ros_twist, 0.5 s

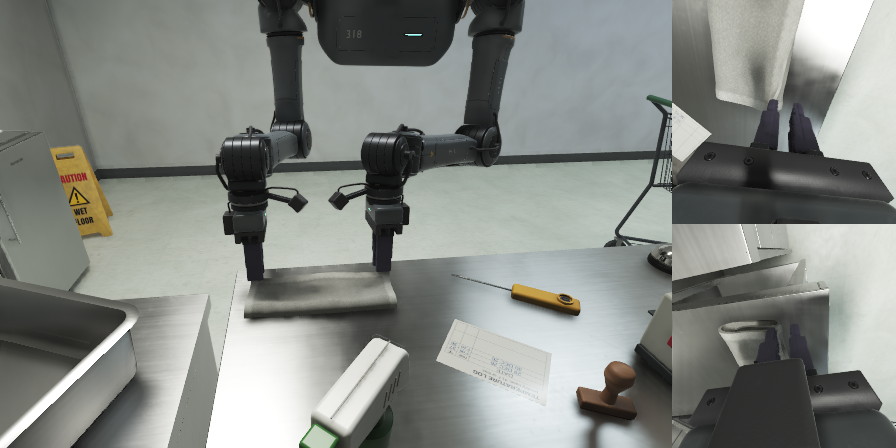R 486 -233 937, 15 3 -99, -97 -19 -16, 18. L 441 2 938, 16 3 -99, -97 -18 -16, 18. Base. Camera 1052 -48 1344, -88 -6 -47, -7 100 1

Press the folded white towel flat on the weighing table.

right_twist: {linear: {x: -0.007, y: -0.002, z: 0.000}, angular: {x: -0.01, y: 0.11, z: 0.00}}
right_gripper: {position: 0.018}
left_twist: {linear: {x: -0.008, y: 0.000, z: -0.001}, angular: {x: -0.02, y: 0.11, z: 0.00}}
left_gripper: {position: 0.018}
cmd_vel: {linear: {x: 0.000, y: 0.000}, angular: {z: 0.000}}
